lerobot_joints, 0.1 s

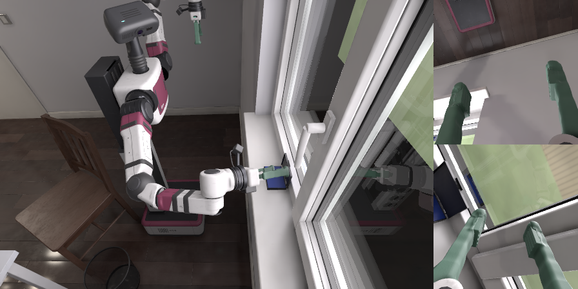R joints 13 72 75 -55 39 -100, 553 -443 1127, 90 36 -25, 42 -61 66, 52. L joints 16 147 100 -32 97 -170, 271 287 1271, 0 0 -100, 0 100 0, 100. Torso joints 749. Camera 413 -874 1675, -6 71 -70, 100 3 -6
{"right_j1.pos": 13.3, "right_j2.pos": 72.2, "right_j3.pos": 75.0, "right_j4.pos": -54.6, "right_j5.pos": 38.7, "right_j6.pos": -100.5, "right_grip.pos": 52, "left_j1.pos": 16.1, "left_j2.pos": 146.7, "left_j3.pos": 99.7, "left_j4.pos": -31.6, "left_j5.pos": 97.1, "left_j6.pos": -169.9, "left_grip.pos": 100, "t1.pos": 749.0}

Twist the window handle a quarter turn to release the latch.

{"right_j1.pos": 16.3, "right_j2.pos": 77.1, "right_j3.pos": 69.7, "right_j4.pos": -54.8, "right_j5.pos": 46.0, "right_j6.pos": -90.0, "right_grip.pos": 52, "left_j1.pos": 16.0, "left_j2.pos": 146.7, "left_j3.pos": 99.7, "left_j4.pos": -31.6, "left_j5.pos": 97.1, "left_j6.pos": -169.9, "left_grip.pos": 100, "t1.pos": 749.0}
